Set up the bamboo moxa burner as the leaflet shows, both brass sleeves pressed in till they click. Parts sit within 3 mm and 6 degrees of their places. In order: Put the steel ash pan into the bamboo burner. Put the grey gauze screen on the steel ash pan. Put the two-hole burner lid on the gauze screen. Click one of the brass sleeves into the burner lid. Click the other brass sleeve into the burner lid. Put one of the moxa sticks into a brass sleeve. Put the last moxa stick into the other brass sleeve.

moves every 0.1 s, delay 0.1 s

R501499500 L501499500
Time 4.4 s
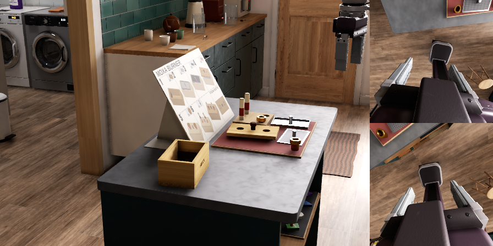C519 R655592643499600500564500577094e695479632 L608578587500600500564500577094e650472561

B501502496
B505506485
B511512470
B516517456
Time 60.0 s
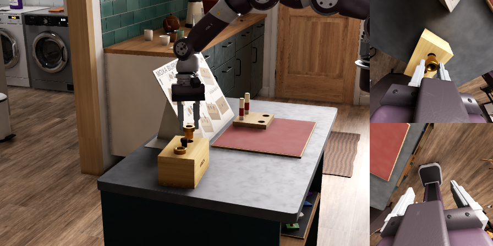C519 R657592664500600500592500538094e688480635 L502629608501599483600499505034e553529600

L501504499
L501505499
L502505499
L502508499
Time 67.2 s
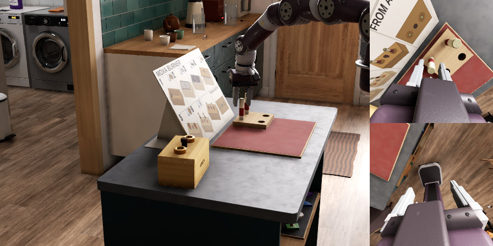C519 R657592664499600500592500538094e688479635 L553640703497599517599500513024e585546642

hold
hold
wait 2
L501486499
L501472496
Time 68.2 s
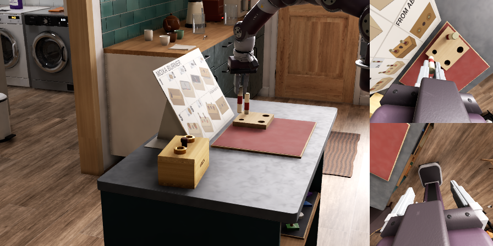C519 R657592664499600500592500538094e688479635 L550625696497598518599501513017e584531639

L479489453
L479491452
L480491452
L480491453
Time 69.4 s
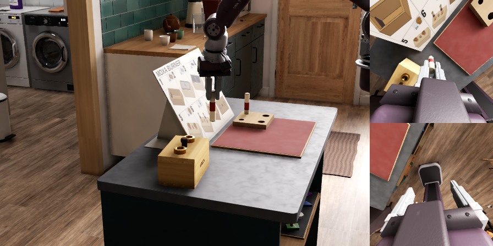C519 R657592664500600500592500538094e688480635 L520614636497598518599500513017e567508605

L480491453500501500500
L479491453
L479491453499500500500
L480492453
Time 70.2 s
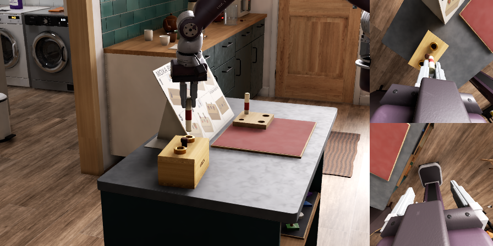C519 R657592664499600500592500538094e688480635 L499608596498598518599500512017e558509582

L489512473
L495514487
L500510496
L501504500
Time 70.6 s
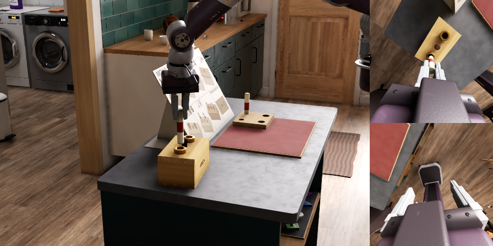C519 R657592664499600500592500538094e688480635 L495613586498598517599500512017e554516576

L502500500
hold
hold
hold
L501502500
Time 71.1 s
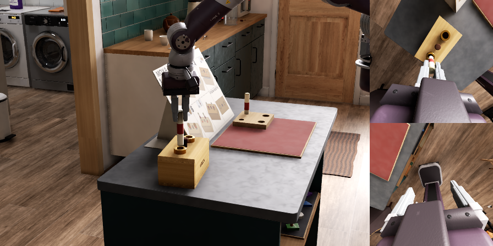C519 R657592664500600500592500538094e688480635 L495614586498598517599500512017e553517575

L501506501
L501510501
L501512500
L501515499
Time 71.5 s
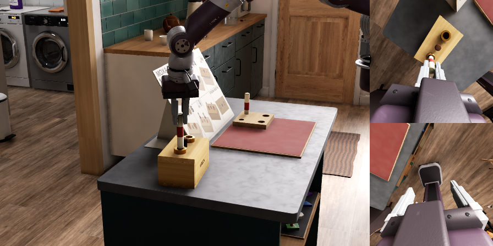C519 R657592664499600500592500538094e688480635 L495617587498598517599500512017e553519576

L501517499
L501512499
L502507499
L501503500
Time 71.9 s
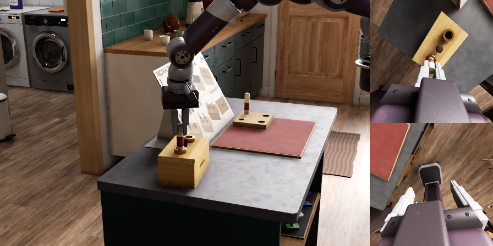C519 R657592664500600500592500538094e688480635 L494624587498598517599500512017e551524576

hold
hold
L502499499
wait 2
L502499499500500500519
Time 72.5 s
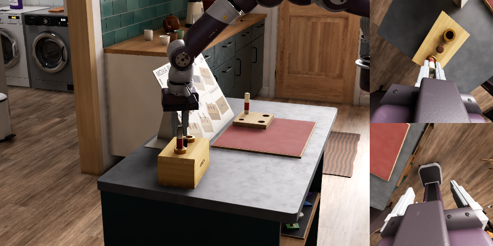C519 R657592664500600500592500538094e688480635 L494625587498598517599500512017e551524576

hold
L501499500
hold
L501496500
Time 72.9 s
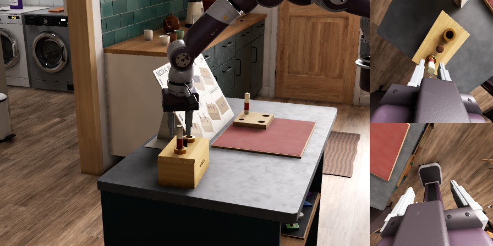C519 R657592664500600500592500538094e688480635 L494625587498598517599500512036e551525576

L502485500
L503474502
L509469514
L515472529501500500500
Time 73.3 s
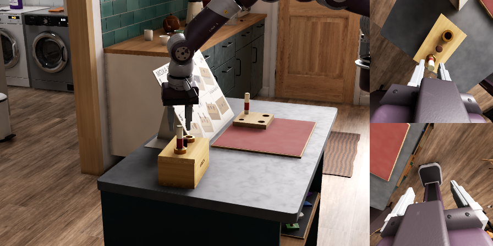C519 R657592664500600500592500538094e688480635 L495619587498598517599500512036e552520576

L519484540502500500500
L522496546503500500500
L523502548504500500500
L522504548504500500503
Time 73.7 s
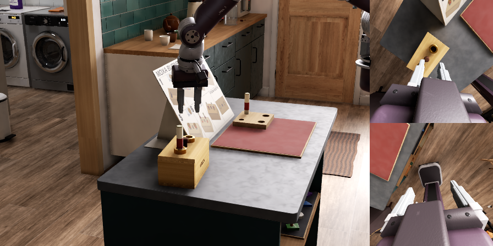C519 R657592664500600500592500538094e688480635 L503612603497598520599500512036e558511584

L522504548504500500500
L523504547
L523503548503501501500
L523503548504500501500
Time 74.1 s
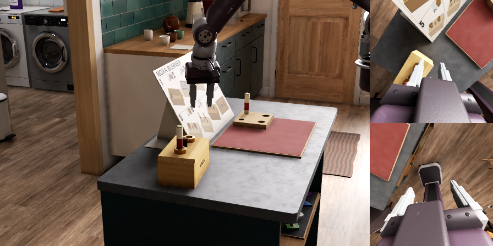C519 R657592664500600500592500538094e688480635 L512614624497597523599500513039e562509595

L523504548504500500500
L523504548503500500500
L523503548503500500500
L523503548504500501500
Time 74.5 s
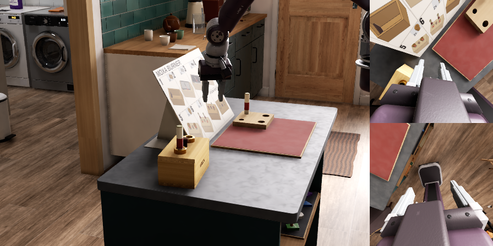C519 R657592664500600500592500538094e688480635 L523617645496596527599500513039e567510606

L523504548504500501500
L523504548504500500500
L522503548503500500500
L522503548503500501503
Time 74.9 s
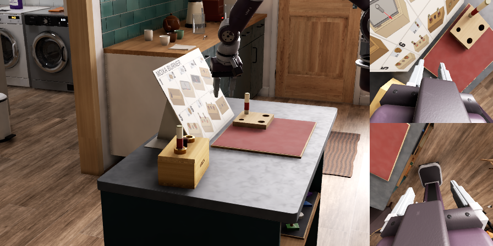C519 R657592664500600500592500538094e688480635 L533619665496595532599500513039e572512617

L522503548504500501500
L523504548504500500500
L523503548504500500500
L522503548504500501500
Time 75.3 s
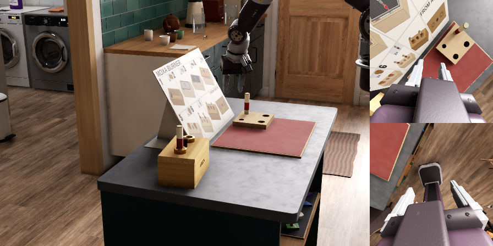C519 R657592664500600500592500538094e688480635 L543621686495594535599500513042e579518628

L522503548
L522504548503500501500
L522505547504500501500
L520506544504500500500
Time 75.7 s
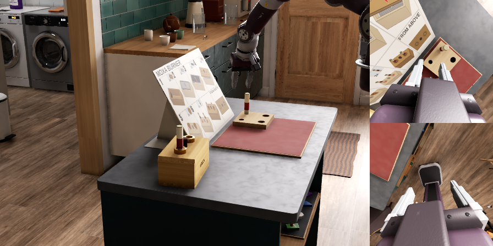C519 R657592664500600500592500538094e688480635 L553623707495592538599500513042e585526638

L514509530503500500500
L508512516
L503509506
L501504501
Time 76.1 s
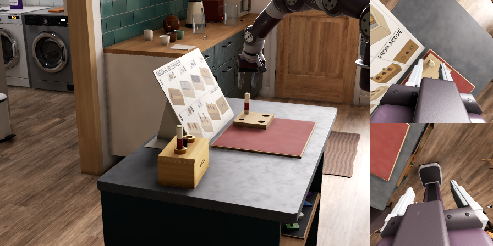C519 R657592664499600500592500538094e688480635 L559627720495591541599500513042e590537644

hold
hold
hold
L501510499
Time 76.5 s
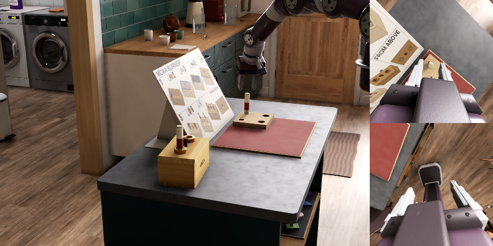C519 R657592664499600500592500538094e688480635 L560629721495591542599500513042e590539644

L502520499500500500497
L502522499
L501517499
L501510499
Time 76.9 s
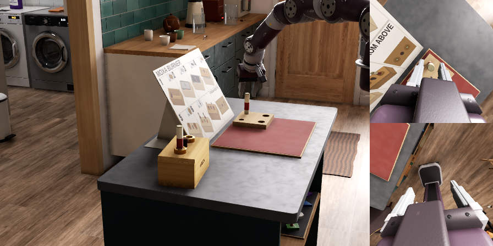C519 R657592664499600500592500538094e688480635 L560637721495591541599500513039e590545645

L502504499
hold
L501499499
L500499499501500500461
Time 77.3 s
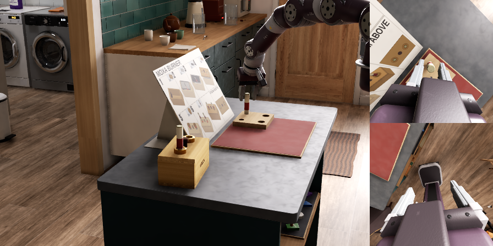C519 R657592664499600500592500538094e688480635 L560639721495591542599500513039e590548645

hold
hold
hold
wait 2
L501486499
